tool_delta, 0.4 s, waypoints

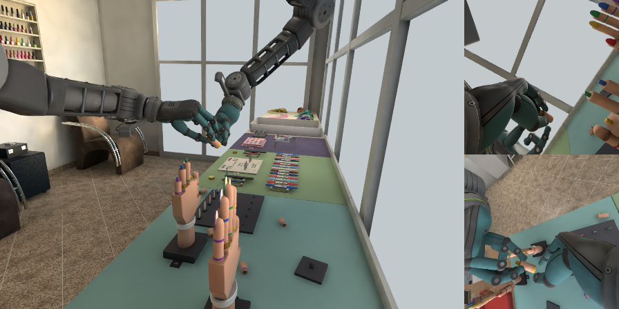R -28 171 719, 13 32 -94, -60 78 18, 10, tips 15 29 125, 15 62 126, 7 45 63, -10 43 55. L -57 153 682, 66 69 31, -75 56 35, 9, tips 15 -34 124, 24 -57 125, 6 -59 125, -10 -40 60. Camera 425, 1 28 96, 100 -2 0

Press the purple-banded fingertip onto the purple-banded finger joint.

R456490524496452500505t500498500i500505500m499498509r500497510 L535510476456527484491t501487496i498507497m500506497r500499497
